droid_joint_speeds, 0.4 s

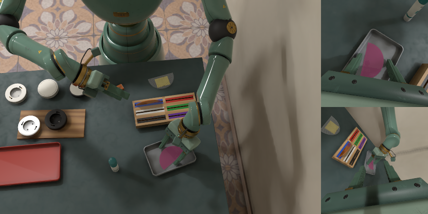R joints 64 26 -59 94 -113 60 -119, 538 33 209, 19 82 -53, 34 45 82, 50. L joints 61 25 -56 54 -124 63 -51, 663 190 21, 37 -41 -83, -74 -67 0, 66. Torso joints 327. Camera 1023 151 1191, -42 0 -91, -2 100 1

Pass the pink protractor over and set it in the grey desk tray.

[0.00, 0.00, 0.00, 0.00, 0.00, 0.00, 0.00, 0.54, 0.03, 0.05, -0.02, 0.12, -0.03, 0.06, 0.08, 0.40, 0.000]
